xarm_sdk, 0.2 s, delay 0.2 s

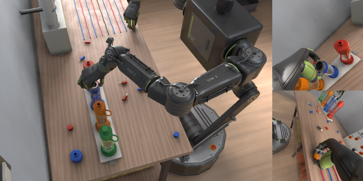R 166 -504 19, 0 0 -100, 77 64 0, 16, tips 15 31 124, 24 61 126, 6 63 125, -10 40 61, -21 40 55. L 558 -74 178, 0 -2 -100, -94 34 -1, 47, tips 15 -16 124, 24 -77 125, 7 -78 126, -10 -40 66, -21 -39 60. Base. Camera 700 644 1120, -25 -53 -81, -90 43 0
right.set_servo_cartesian([166.2, -503.6, 19.4, -180.0, -0.1, 129.7])
right.set_gripper_position(142)
right.move_thumb(15.5, 30.9, 124.2)
right.move_index(24.3, 61.3, 125.6)
right.move_middle(5.7, 62.5, 125.2)
right.move_ring(-9.9, 39.9, 61.2)
right.move_little(-20.9, 40.4, 54.9)
left.set_servo_cartesian([557.8, -74.1, 178.0, -179.6, -0.9, -110.0])
left.set_gripper_position(412)
left.move_thumb(15.0, -16.0, 124.5)
left.move_index(24.2, -77.3, 125.5)
left.move_middle(6.7, -77.7, 125.6)
left.move_ring(-9.5, -39.9, 65.8)
left.move_little(-21.4, -38.8, 59.8)
base.move(0.0, 0.0, 0.0)

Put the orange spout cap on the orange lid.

right.set_servo_cartesian([168.0, -501.9, 31.9, -179.9, -0.2, 129.7])
right.set_gripper_position(11)
right.move_thumb(17.2, 47.7, 118.7)
right.move_index(22.8, 53.1, 123.2)
right.move_middle(6.3, 55.0, 121.7)
right.move_ring(-9.8, 40.9, 57.0)
right.move_little(-21.0, 40.6, 52.0)
left.set_servo_cartesian([558.1, -74.0, 189.9, -179.6, -0.9, -110.0])
left.move_thumb(14.8, -16.1, 124.5)
left.move_index(23.3, -78.0, 125.4)
left.move_middle(6.6, -77.6, 125.7)
left.move_ring(-9.6, -39.9, 65.7)
left.move_little(-21.6, -38.8, 59.5)
base.move(0.0, 0.1, 0.0)
